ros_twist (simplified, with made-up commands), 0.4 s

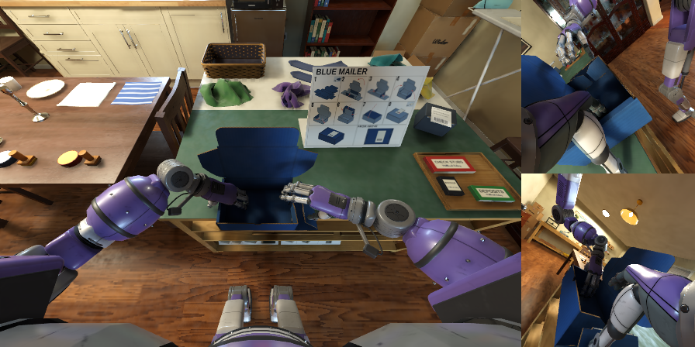R 294 -110 95, 24 52 -82, 35 74 57, 96, tips 15 -10 123, 21 106 124, 4 106 125, -13 107 121. L 329 113 19, 8 4 -100, -1 100 4, 96, tips 15 12 123, 21 -106 124, 4 -107 125, -12 -107 121. Base. Head 0 57. Camera 99 0 578, 54 0 -84, 0 -100 0

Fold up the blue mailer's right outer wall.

right_twist: {linear: {x: -0.002, y: -0.188, z: -0.006}, angular: {x: 0.51, y: -0.28, z: -0.21}}
right_gripper: {position: 0.096}
right_thumb: {thumb_x: 0.000, thumb_y: 0.000, thumb_z: 0.000}
right_index: {index_x: 0.000, index_y: 0.000, index_z: 0.000}
right_middle: {middle_x: 0.000, middle_y: 0.000, middle_z: 0.000}
right_ring: {ring_x: 0.000, ring_y: 0.000, ring_z: 0.000}
left_twist: {linear: {x: 0.000, y: 0.000, z: 0.000}, angular: {x: 0.00, y: 0.00, z: 0.00}}
left_gripper: {position: 0.096}
left_thumb: {thumb_x: 0.000, thumb_y: 0.000, thumb_z: 0.000}
left_index: {index_x: 0.000, index_y: 0.000, index_z: 0.000}
left_middle: {middle_x: 0.000, middle_y: 0.000, middle_z: 0.000}
left_ring: {ring_x: 0.000, ring_y: 0.000, ring_z: 0.000}
cmd_vel: {linear: {x: 0.000, y: 0.000}, angular: {z: 0.000}}
head: {pan: 0.00, tilt: 0.00}
